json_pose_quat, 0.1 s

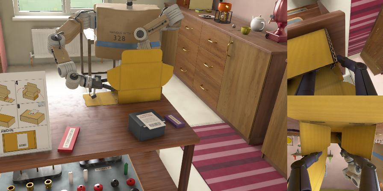R 481 -99 875, -11 98 -16, -99 -11 -1, 68, tips 0 -43 146, 0 41 146. L 446 104 833, 50 22 -84, 0 97 25, 4, tips 0 10 143, 0 -11 142. Base. Camera 1841 -256 1497, -88 19 -44, 18 98 6
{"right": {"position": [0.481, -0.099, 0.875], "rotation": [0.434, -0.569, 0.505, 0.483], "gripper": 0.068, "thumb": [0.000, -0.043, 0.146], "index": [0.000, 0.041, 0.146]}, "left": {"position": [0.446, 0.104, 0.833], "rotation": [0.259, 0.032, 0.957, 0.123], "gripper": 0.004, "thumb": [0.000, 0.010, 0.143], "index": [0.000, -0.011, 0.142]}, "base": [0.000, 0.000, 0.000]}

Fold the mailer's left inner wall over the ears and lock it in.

{"right": {"position": [0.480, -0.099, 0.867], "rotation": [0.432, -0.567, 0.507, 0.484], "gripper": 0.073, "thumb": [0.000, -0.045, 0.146], "index": [0.000, 0.044, 0.146]}, "left": {"position": [0.445, 0.102, 0.831], "rotation": [0.256, 0.033, 0.958, 0.124], "gripper": 0.000, "thumb": [0.000, -0.009, 0.133], "index": [0.000, 0.013, 0.131]}}
